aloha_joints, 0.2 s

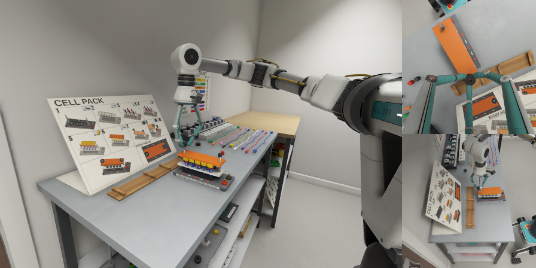R joints 114 45 -98 93 -78 93 -158, 556 -167 114, 1 0 -100, 90 43 1, 23, tips 0 -14 198, 16 10 199, -17 11 199. Torso joints 261. Base. Camera 278 393 325, 35 -90 -27, -93 -37 5
[1.984, 0.783, -1.711, 1.630, -1.365, 1.624, -2.749, 0.13, 0.000, -0.014, 0.198, 0.016, 0.010, 0.199, -0.017, 0.011, 0.199, 0.261, 0.000, 0.000, 0.000]

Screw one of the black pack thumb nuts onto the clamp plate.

[1.983, 0.780, -1.716, 1.637, -1.371, 1.626, -2.740, 0.05, 0.000, 0.002, 0.193, -0.011, -0.004, 0.187, 0.011, -0.002, 0.187, 0.261, 0.000, 0.000, 0.000]
